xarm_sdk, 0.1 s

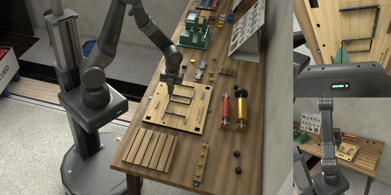R 297 303 44, 0 0 -100, 86 51 0, 2. Base. Camera 1048 -541 1039, -55 49 -68, 67 74 0
arm.set_servo_cartesian([297.3, 302.6, 43.5, -180.0, -0.1, 120.4])
arm.set_gripper_position(12)
base.move(0.0, 0.0, 0.0)

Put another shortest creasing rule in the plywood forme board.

arm.set_servo_cartesian([297.7, 301.9, 43.1, -180.0, -0.2, 120.4])
arm.set_gripper_position(0)
base.move(-0.2, -0.1, 0.0)
